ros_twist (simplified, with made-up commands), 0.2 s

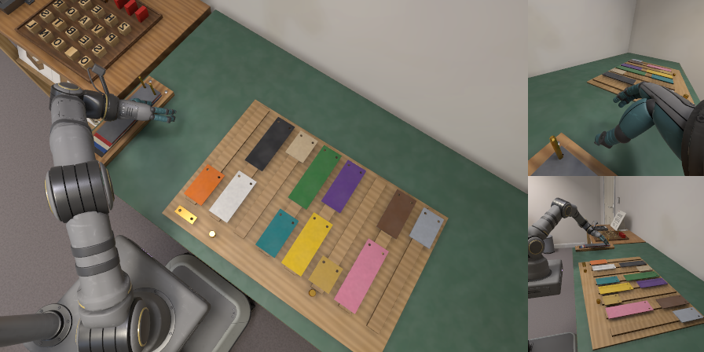R 481 308 928, 64 1 -77, 15 -98 11, 64, tips 12 1 104, 18 78 106, 3 78 105. Base. Camera 246 -166 1702, 30 17 -94, 59 -81 4

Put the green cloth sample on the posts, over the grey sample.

twist: {linear: {x: 0.071, y: -0.228, z: -0.007}, angular: {x: 0.04, y: -0.07, z: 0.02}}
gripper: {position: 0.064}
thumb: {thumb_x: 0.000, thumb_y: 0.000, thumb_z: 0.000}
index: {index_x: 0.000, index_y: 0.000, index_z: 0.000}
middle: {middle_x: 0.000, middle_y: 0.000, middle_z: 0.000}
cmd_vel: {linear: {x: 0.000, y: 0.000}, angular: {z: 0.00}}
